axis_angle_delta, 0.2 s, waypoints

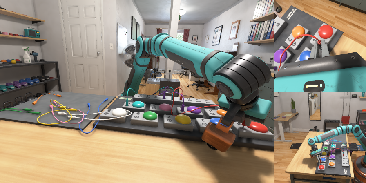R 608 700 77, -59 37 -72, 53 85 0, 11. Base. Camera 1115 511 289, -89 -35 -29, -38 92 3

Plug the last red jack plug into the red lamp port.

position: -0.1 0.0 -1.4; rotation: -0.83 -0.56 0.09 0.2; gripper: 0.0
base: 0.0 0.0 0.0
